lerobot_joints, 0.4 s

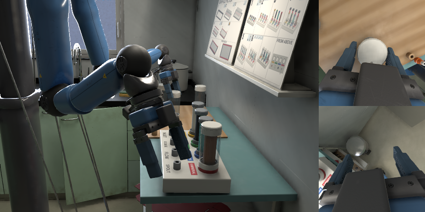R joints 42 -5 127 -1 -94 1, 377 -486 202, 34 -32 -88, -68 -73 0, 94. L joints 32 8 99 21 -99 -65, 490 375 128, 30 -23 -93, -62 -79 0, 67. Torso joints 824. Base. Camera 310 -1028 486, 7 96 -28, 100 -7 2
{"right_j1.pos": 42.1, "right_j2.pos": -4.9, "right_j3.pos": 126.5, "right_j4.pos": -0.5, "right_j5.pos": -93.6, "right_j6.pos": 0.6, "right_grip.pos": 100, "left_j1.pos": 31.5, "left_j2.pos": 8.4, "left_j3.pos": 99.1, "left_j4.pos": 21.0, "left_j5.pos": -98.8, "left_j6.pos": -64.7, "left_grip.pos": 71, "t1.pos": 824.2, "forward.pos": 0.0, "left.pos": 0.0, "turn_left.pos": 0.0}

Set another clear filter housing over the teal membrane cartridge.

{"right_j1.pos": 42.1, "right_j2.pos": -4.9, "right_j3.pos": 126.5, "right_j4.pos": -0.5, "right_j5.pos": -93.6, "right_j6.pos": 0.6, "right_grip.pos": 100, "left_j1.pos": 31.5, "left_j2.pos": 8.4, "left_j3.pos": 99.1, "left_j4.pos": 21.0, "left_j5.pos": -98.9, "left_j6.pos": -64.7, "left_grip.pos": 56, "t1.pos": 824.2, "forward.pos": -0.1, "left.pos": 0.2, "turn_left.pos": 0.0}
